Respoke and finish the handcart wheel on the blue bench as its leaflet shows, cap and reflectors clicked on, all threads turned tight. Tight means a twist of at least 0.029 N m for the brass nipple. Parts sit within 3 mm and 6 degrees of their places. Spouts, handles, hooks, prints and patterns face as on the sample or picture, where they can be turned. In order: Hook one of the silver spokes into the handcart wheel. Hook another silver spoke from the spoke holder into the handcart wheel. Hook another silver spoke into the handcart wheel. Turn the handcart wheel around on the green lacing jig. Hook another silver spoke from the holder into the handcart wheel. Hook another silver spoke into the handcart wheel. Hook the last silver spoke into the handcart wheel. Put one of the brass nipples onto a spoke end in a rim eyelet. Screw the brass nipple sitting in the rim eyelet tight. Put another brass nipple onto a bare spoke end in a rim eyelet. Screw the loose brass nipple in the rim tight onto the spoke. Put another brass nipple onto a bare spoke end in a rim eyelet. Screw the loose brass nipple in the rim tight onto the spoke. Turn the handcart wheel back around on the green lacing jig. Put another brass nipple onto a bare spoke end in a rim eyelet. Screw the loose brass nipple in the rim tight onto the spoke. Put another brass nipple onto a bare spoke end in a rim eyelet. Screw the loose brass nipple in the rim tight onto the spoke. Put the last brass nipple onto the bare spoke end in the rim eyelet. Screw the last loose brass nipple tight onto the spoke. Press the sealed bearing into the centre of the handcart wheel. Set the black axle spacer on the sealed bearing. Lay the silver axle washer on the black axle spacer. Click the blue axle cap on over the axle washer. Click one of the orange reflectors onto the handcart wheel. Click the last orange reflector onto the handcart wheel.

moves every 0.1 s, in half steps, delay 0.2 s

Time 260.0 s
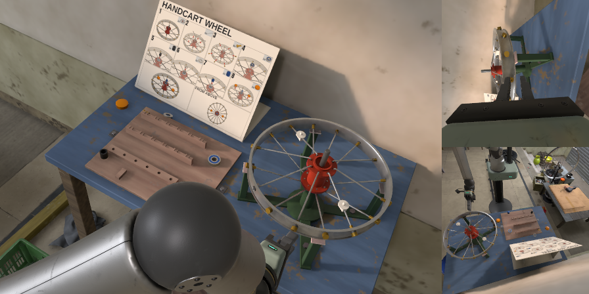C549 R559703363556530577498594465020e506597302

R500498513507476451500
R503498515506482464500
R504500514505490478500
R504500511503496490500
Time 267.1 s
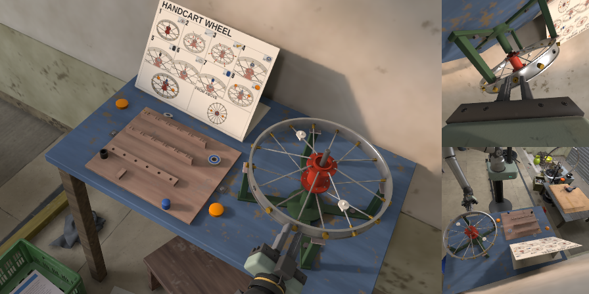C549 R561703369543500590415466541019e521625272

R500500500458500409500
R500500500458498409500
R502500501459500412500
R502500501460500410500e496490536
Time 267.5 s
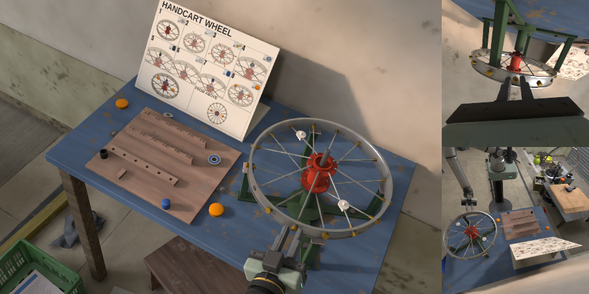C549 R560703369543500590418541539019e521620282

R499502502458500409500
R500500500458500409500
R499500502460498410500
R500500500459500412500
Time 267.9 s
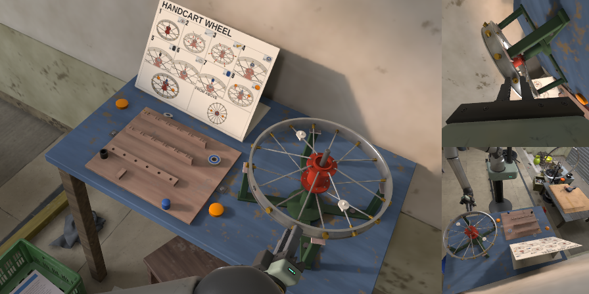C549 R561703369543501590466593516019e520617291

R500500500462500417500e493494533
R499500502466500425500
R503500503474500443500
R502500504483500460500
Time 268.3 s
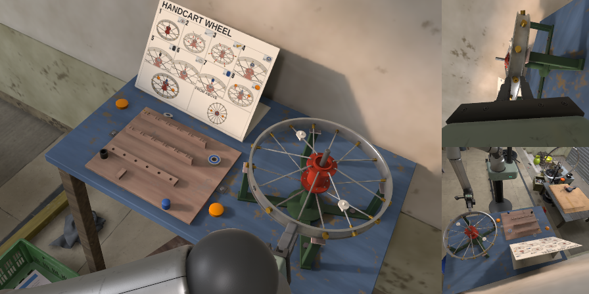C549 R561703369543501590529594485019e518615300

R502500501491500480500
hold
hold
R500500500500500500500
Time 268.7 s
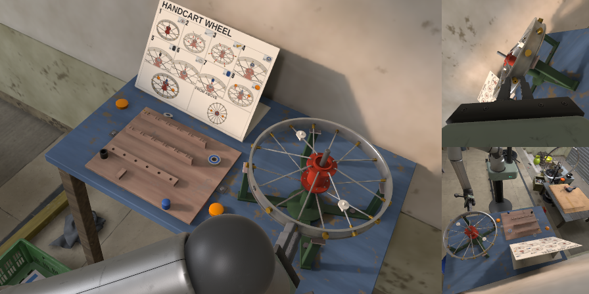C549 R561703369543501590552582475019e517615305

hold
R500500500500500500491
hold
hold
hold
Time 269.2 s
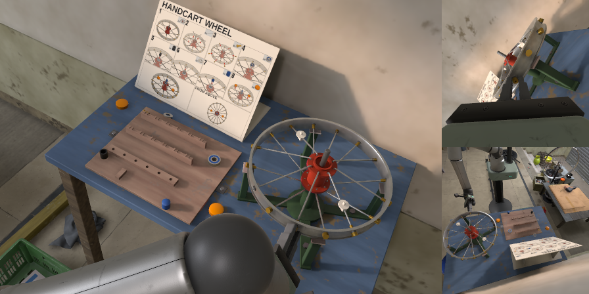C549 R561703369543501590552582475012e517615305

R500500500502500504500
R500500500511500522500
R500502500520500542500
R500502500529500565500
R500500500535502583500e507504457
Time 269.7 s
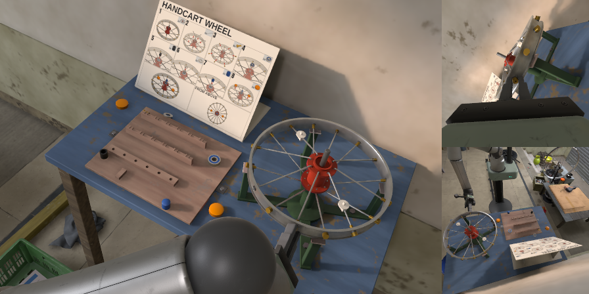C549 R561703369543500590542588480012e517615304

R500500500540502590500
R500500500542500591500
R500500500540500590500
R500500500540500590500
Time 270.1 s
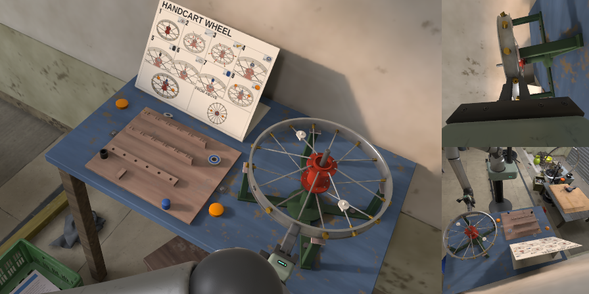C549 R561703369544500590482598509012e519616295

R502500501542502591500
R502500501542502591500e506516455
R502500501541500588500
R502500501543500590500
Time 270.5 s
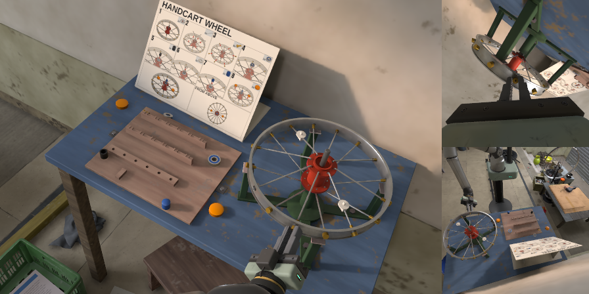C549 R561703369544501590426557535012e520618287

R500500500542502591500
R500500500540502590500
R500500500540500590500e502526453
R500500500542500591500
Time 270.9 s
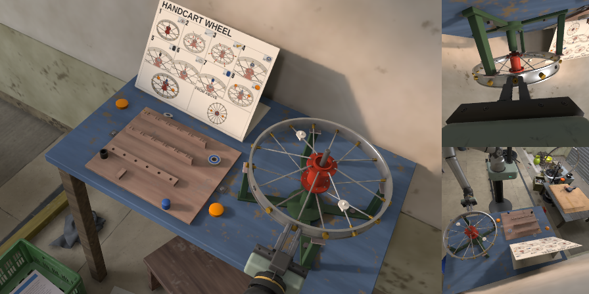C549 R561703370543501590411485543012e521622277

R500500500542502591500
R500500500542502591500
R500500500542502591500
R500500500540502590500
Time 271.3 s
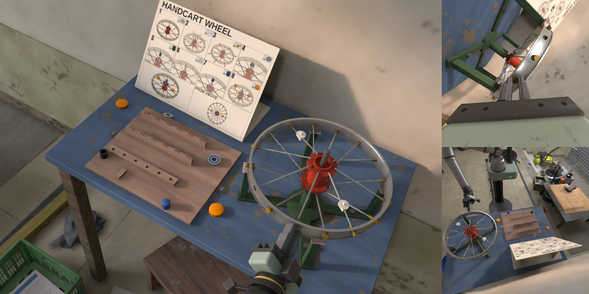C549 R561703370543501590446420527012e521628268

R500500500541502588500
R500500500541502588500
R500500500538500580500
R500500500531500569500
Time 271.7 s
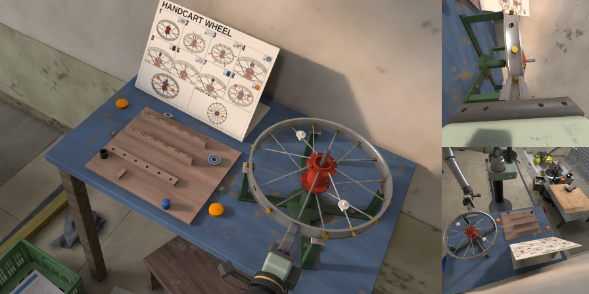C549 R561703370544500590510401496012e521634259

R500500500522500552500
R500500500516500534500
R500500500507502516500
hold
